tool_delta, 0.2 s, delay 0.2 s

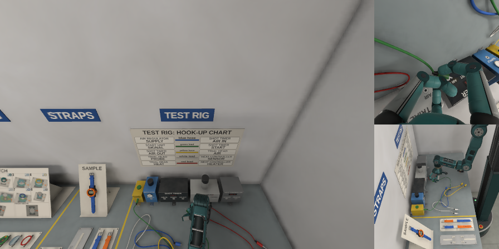R 12 823 318, -43 84 35, -67 -55 50, 20, tips 0 29 106, 11 6 134, -12 7 134. Base. Head 0 33. Camera 1668, 0 55 84, 100 0 0

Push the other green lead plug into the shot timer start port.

R514532497491477524485t500500500i485491485m512493491 B500500500
